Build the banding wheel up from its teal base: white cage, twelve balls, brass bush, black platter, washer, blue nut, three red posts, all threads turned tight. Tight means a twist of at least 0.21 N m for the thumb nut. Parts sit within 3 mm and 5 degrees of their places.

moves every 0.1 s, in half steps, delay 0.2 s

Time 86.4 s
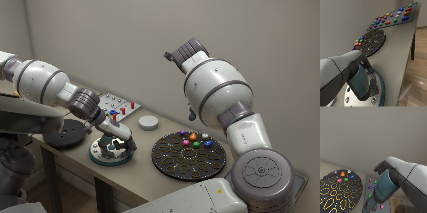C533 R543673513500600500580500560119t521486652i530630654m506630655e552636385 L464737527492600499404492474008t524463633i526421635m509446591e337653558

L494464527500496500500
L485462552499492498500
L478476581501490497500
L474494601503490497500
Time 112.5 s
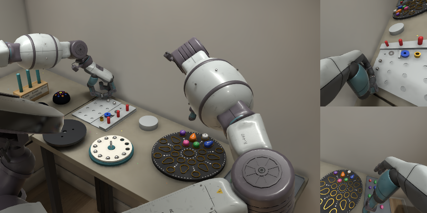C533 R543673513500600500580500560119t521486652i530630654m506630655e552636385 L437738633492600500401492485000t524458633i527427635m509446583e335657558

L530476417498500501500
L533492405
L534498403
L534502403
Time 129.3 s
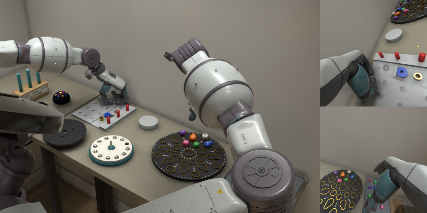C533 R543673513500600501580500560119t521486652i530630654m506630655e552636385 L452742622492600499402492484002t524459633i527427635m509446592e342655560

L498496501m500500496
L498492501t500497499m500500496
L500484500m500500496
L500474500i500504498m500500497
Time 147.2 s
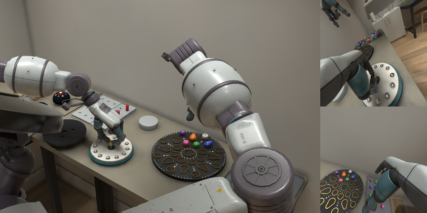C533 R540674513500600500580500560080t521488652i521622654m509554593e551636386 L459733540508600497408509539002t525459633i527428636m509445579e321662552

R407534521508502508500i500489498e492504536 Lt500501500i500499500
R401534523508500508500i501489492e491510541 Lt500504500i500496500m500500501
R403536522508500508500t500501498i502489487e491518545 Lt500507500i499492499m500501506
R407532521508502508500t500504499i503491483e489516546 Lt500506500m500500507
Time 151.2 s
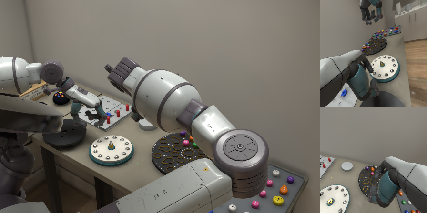C533 R493691524489599512581502558013t524535633i526582635m509554593e546641409 L437724554507599486400508501012t524465633i526419635m509446592e298677537

hold
Re499500498 Le500486500
L500500500
Re498500501 Le500486500
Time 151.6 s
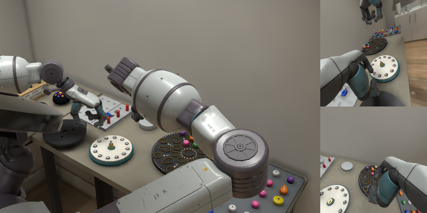C533 R493691524489599512581502558013t524535633i526582635m509554593e546641409 L437724554507599485400507501012t524465633i526419635m509446592e298675537

L502498499499500498500
Le502488499
hold
hold
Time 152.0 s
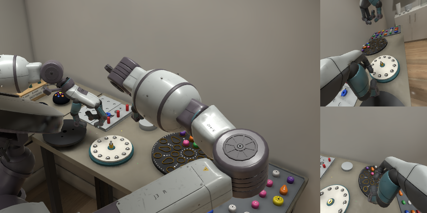C533 R493691524489599512581502558013t524535633i526582635m509554593e546641409 L437724553508599485400508501012t524465633i526419635m509446592e298672537

hold
hold
R488504503 L490500507
R474508505 L480500515498498501500
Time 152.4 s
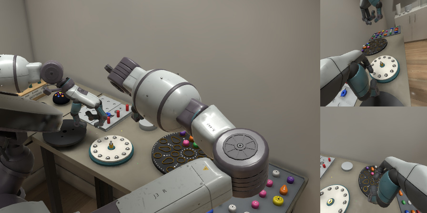C533 R493691524489599512581502558013t524535633i526582635m509554593e546641409 L437724553508599485400508501012t524465633i526419635m509446592e298671537

R455516511501500502500 L464500527496490502500e477514482
R437522516503500503500 L450500537493482503500e466522471
R419528520503500503500e475508552 L438500544490474502500e458520464
R407530521506500504500e469506559 L430500550488470503500
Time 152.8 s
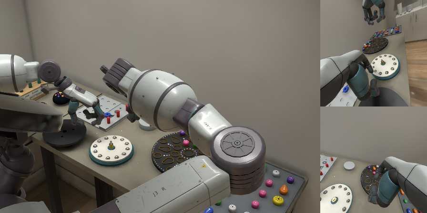C533 R487693525488599512581502558013t524535633i526582635m509554593e544642412 L433724556507598484400507498012t524465633i526419635m509446592e295672534

R402534520506502504500e465514565 L426502551487468506500
R403536522505502507500e460522569 L427500553487468506500
R404536524505500507500e458522568 L427502553489468505500
R405536521507500506500e454520565 L429502552489470505500
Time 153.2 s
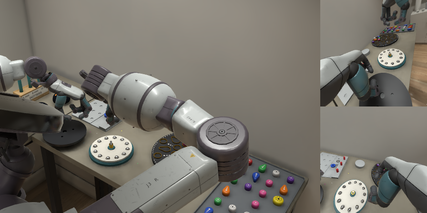C533 R468699530486598516581502558013t524535633i526582635m509554593e537644425 L418724566509597477403504476012t524465633i526419635m509446592e287675525

R402536520507502506500e450520565 L432504549489472505500e476512469
R403534522507500506500 L437510545491474504500e481526476
R404536524504500505500 L454520535493480503500e486522482
R409542522504500505500 L472530521496490502500
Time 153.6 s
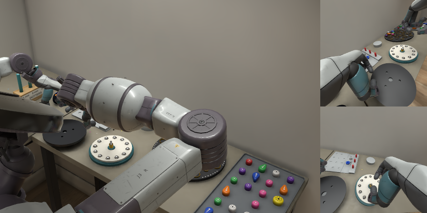C533 R446707535481596520582504557013t524535633i526582635m509554593e527648440 L403724577512595471411497454012t524465633i526419635m509446592e281676518

R428556516507500506500 L489528509
R452566510507502506500 L496520502
R476564504e486562519 L502510499
R492556501e499572507
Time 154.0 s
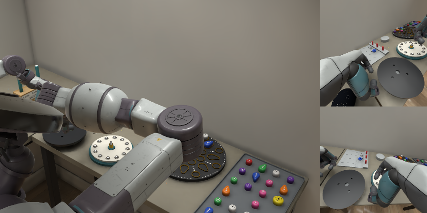C533 R428715539479595523582505557013t524535633i526582635m509554593e516655453 L396729582514594468416495446012t524465633i526419635m509446592e279679515

R500542500e504566500
R502528499e504548498
R499514498e502526499
hold
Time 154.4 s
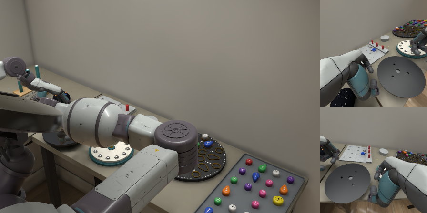C533 R424729540477594525582505557013t524535633i526582635m509554593e514669455 L396731582514594469416495446012t524465633i526419635m509446592e279679515

hold
hold
R500510504e500518500 L501508497
R501522508e499540498 L503516497
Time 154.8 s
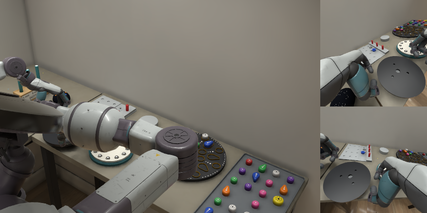C533 R423730540477594525582505557013t524535633i526582635m509554593e514673455 L396731582514594469416495446012t524465633i526419635m509446592e279679515

R500532511500498500500e496552500 L505526496500498500500
R498534510e496546500 L504532494
R499526507e496538500 L503530492
R498514505e494530501 L502522495
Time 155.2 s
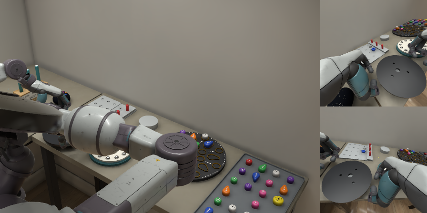C533 R424734541477594525582505557013t524535633i526582635m509554593e514679455 L396734582514594469416495446012t524465633i526419635m509446592e279679515

R495508504e492532501 L501516497
R492502508e490530502 L501510497
R493500509 L504506494
R495500509 L505502491
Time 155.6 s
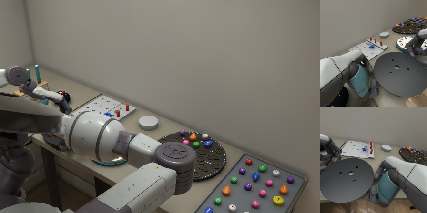C533 R423738543477594525582505557013t524535633i526582635m509554593e513687455 L397739580514594469416495446012t524465633i526419635m509446592e278679515

R496500506 L507500491
L510500487t501501500
Rt501499501
Ri500499500 Lt502501501
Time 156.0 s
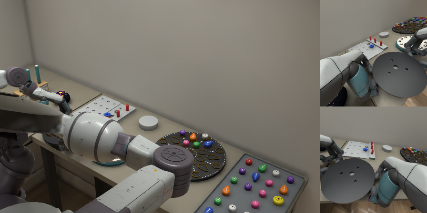C533 R422738544477594525582505557013t523535633i526582635m509554593e511689455 L397740580514594469416495445012t523465633i526418635m509446592e278679514

Rt502499501 L507502491500502500500t503500501
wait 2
Ri500498500
R494500507 L507500491t504500501i500500501
R494498507t503499501 L507498491
R494494507i500498499 L507494491
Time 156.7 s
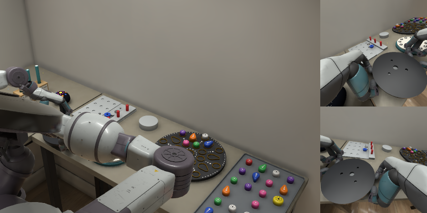C533 R422738544477594526582505557013t523535633i526582635m509554593e512690455 L398740579515594469417495445013t523465633i526418635m509446592e278679514

R494488507 L507488491t505500501
R493480505 L509482490
R497468503t504500500 L512468486
R507458501 L519458483500500500500
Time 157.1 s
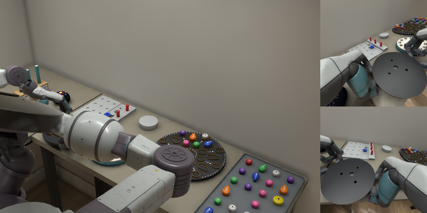C533 R423737544477594526582505557013t523534633i526581635m509554593e512689455 L398738580515594469417495445013t523465634i526418635m509446592e278679514

R529462496500492500500t504501500i500499500e529472481 L534464472500494500500
R551472491500484500500 L547474462501488502500t506500500
R565484489498478501500 L556486454501482502500e502486506
R570494490498476501500 L559496451500480500500e506482508
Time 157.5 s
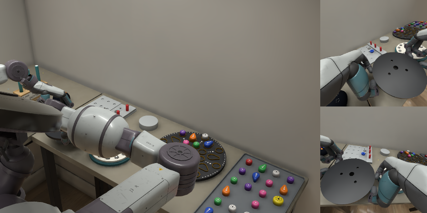C533 R428729542476594525580505560013t523534633i526581635m509554593e515686453 L401731577517594469419495442013t523466634i526418636m509446592e278679514

R568498490500476500500t504501501i500499500 L558500449500478500500
R565500489500474500500e557494434 L558500449501478502500e511504515
R564498492500474500500e552490434 L560498448501478502500t506500500i500500499e516514522
R563498490498476501500t505501501e545494437 L560500448500478500500
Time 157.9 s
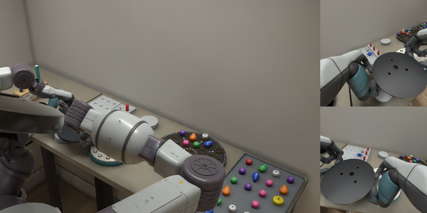C533 R444728539472594521569505572013t523535633i526582635m509554593e530685439 L412730569521594472429494429013t523466633i526418636m509446592e279677516

R563500490498476501500e539496440 L562500447502480499500
R561500491500474500500t505500500e537496438 L564500446503480501500t507499501
R560498492500474500500e534494442 L564500446501478502500i500500501
R557498491500476500500e529494446 L565500448501480502500
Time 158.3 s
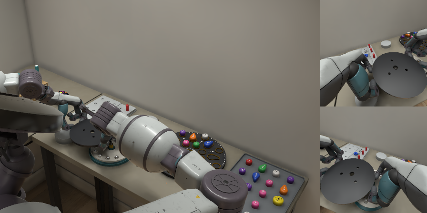C533 R460729536469594515556505583013t523535634i526582635m509554593e541684423 L423730561526594476442495419013t523466633i526418634m509446592e282678520

R548500490500482500500e522494456 L562500456501486502500
R535500489500490500500 L555502466500492500500
R518504490 L541504474t507499501
R502506495t506500500 L529504481
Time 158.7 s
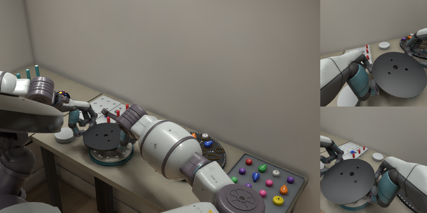C533 R474729533467594511545505589013t524535633i526582635m509554593e549683410 L435730553528594479453495412013t523465633i526418635m509446592e290676529

R493504499i501498499 L519502488
Lt508500500
Rt506501501
Li500501500
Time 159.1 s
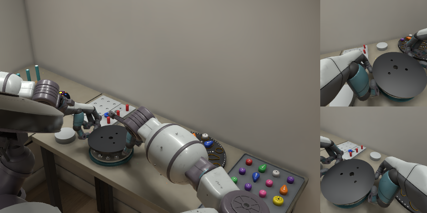C533 R478730531467594511544505590013t524534633i526582635m509554593e550684405 L438731551529593479454495411013t524465633i526418635m509446592e294676533

Ri500498500 L512500493
R482506503 L509506492
R482512503 L509510492t508499501
R482516503 L509514492
R484516503t506501501 L511516491
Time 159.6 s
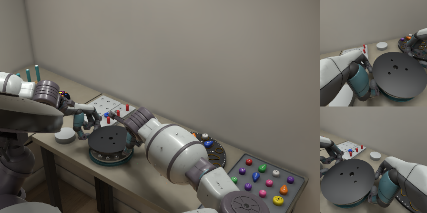C533 R478731531467594511544505590013t524535633i526582635m509554593e550684405 L438732551529593479454495411013t524466633i526418635m509446592e294676533

R484514503 L511512491
R482508503 L509506492
L509502492
R482500503
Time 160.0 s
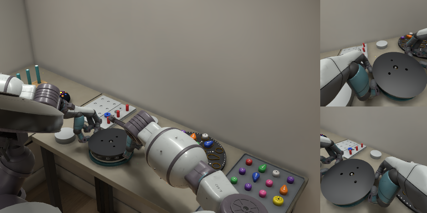C533 R478733531467594511544505590013t524535633i526582635m509554593e550686405 L438735551529593479454495411013t524466633i526418635m509446592e294676533

hold
L512500493
Ri500497500
R484500503 L511500491t508498500
R484502503 L511502491
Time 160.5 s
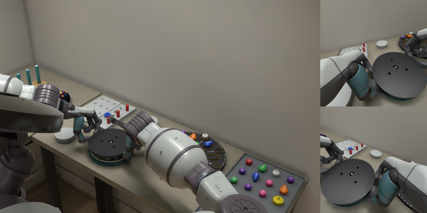C533 R478734531467594511544505590013t524535633i526582635m509554593e550687405 L438736551529593479454495411013t524466633i526418635m509446592e294676533

R484506503t507501500 L511506491
R484508503 L511508491
R483510505 L511510491
R483510505 L512508493
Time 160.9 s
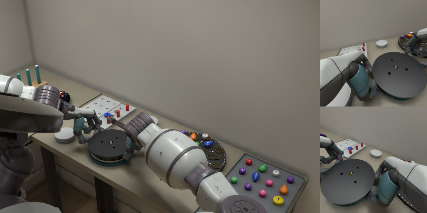C533 R478735531467594511544505590013t524534633i526582636m509554593e550687405 L438737550529593479454495411013t524465633i526418635m509446592e294676533

R482508503 L512506493
Rt506502500
L509500492
hold
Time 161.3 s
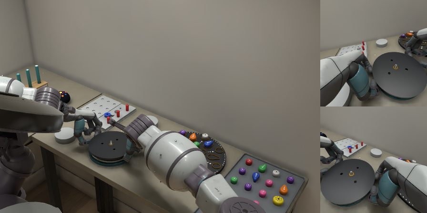C533 R478737531467594511544505590013t524534633i526581635m509554593e550689405 L438739551529593479454495411013t524465633i526418635m509446592e295676534

Ri500498499
L512500493
hold
hold
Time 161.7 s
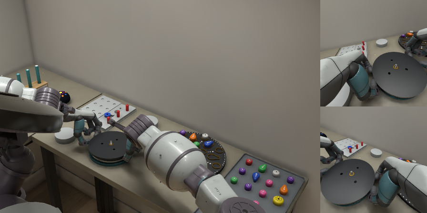C533 R478737531467594511544505590013t524534633i526582635m509554593e550689405 L438739551529593479454495411013t524465633i526418635m509446592e295676533

hold
hold
hold
Rt506502500
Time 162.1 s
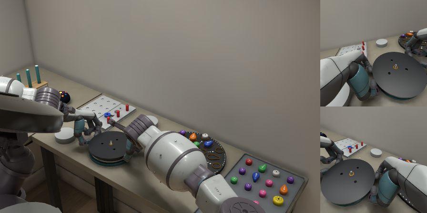C533 R478737531467594511544505590013t524535633i526582635m509554593e550689405 L438739551529593479454495411013t524465633i526418635m509446592e295676533

Lt508499500
hold
hold
hold
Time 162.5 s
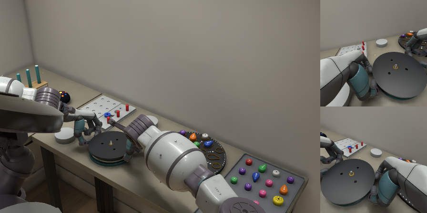C533 R478737531467594511544505590013t524535633i526582635m509554593e550689405 L438739551529593479454495411013t524465633i526418635m509446592e295676533

hold
hold
R489500500t506502499 L504500494
R495500498e501490502 L499500498
R502500495 L492500501t507498499
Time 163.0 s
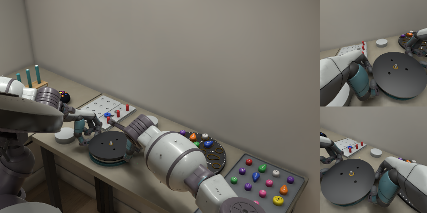C533 R478737531467594511544505590013t524535633i526582635m509554593e550689405 L438739551529593479454495411013t524465633i526418635m509446592e295676533

R508498492 L489498505
R507488495 L493486503
R506472498t500501500i500501500 L497472503502500504500
R505448496498496494500t499500500 L503454512503504507500
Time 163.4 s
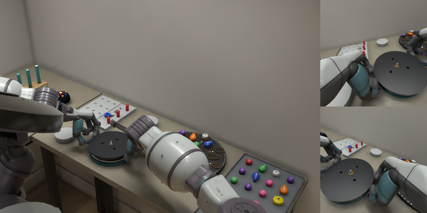C533 R479737530467594511543505590011t528536632i526580635m509554593e551688403 L437739551529593479454495412012t530464633i526419635m509446592e293676532

R508426494497492488500t498500501i500502501e502434510 L508442525503508512500t499502501i500498500
R514406492496490485500t496498501e503416507 L520454557503512516500t495507502i499494500
R520398487495490483500t496498501e504412498 L529478588504514520500t493510502i499491500
R533400481496490480500e503416488 L535492602505516522500t494511502i499490502
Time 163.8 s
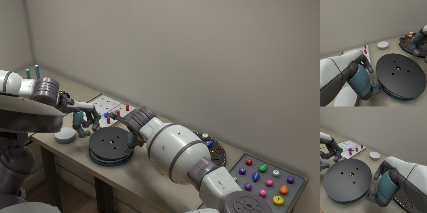C533 R481726529471595509541504591011t529537632i526581635m509554593e551680404 L437730554524595480451494413011t532464632i526419635m509446592e295676534

R545406474496488480500t498499500e507424471 L534498605505516522500t495512507i498490507
R559414464494488481500 L533498603507514521500t495508508i497491509
R564422457494490481500 L533498601506514519500
R565434459495490483500 L530500596506514519500t498503504i499498503
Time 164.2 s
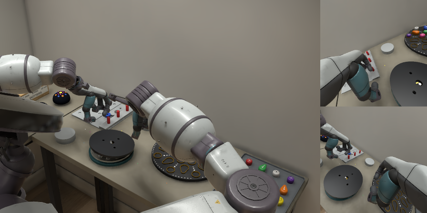C533 R488705525484599505534501594013t525535633i526582636m509554593e552662401 L442727575506598481443487419029t525476636i524407638m509446592e310671545

R561446461496490485500e507462451 L526506587505512517500t500501502
R553456466498494490500e506470454 L520516567505508511500t500501501
R543462473498498494500 L513526546504504505500t501500500e534500514
R529474481 L506528524e513508505
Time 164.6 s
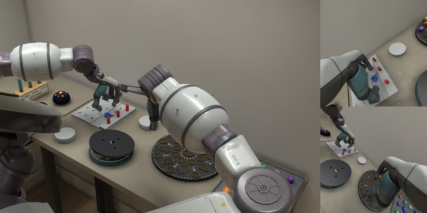C533 R503690516498600501526500596013t524535633i526582636m509554593e554652390 L448727596490598483437481425038t521482643i522401645m509446592e326667554

R519484489 L499524509e503508501
R509494496 L501512502
R504498498
L499502498
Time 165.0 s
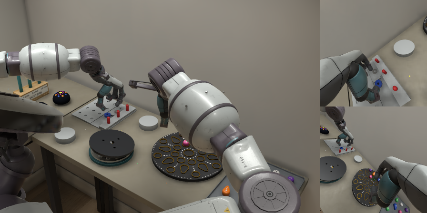C533 R510684511500600500525500597013t524535633i526582636m509554593e555649384 L450732602487598485436480426037t522482643i522402645m509446592e330668556

hold
hold
hold
R493508503 L500488500t501497494i501503494
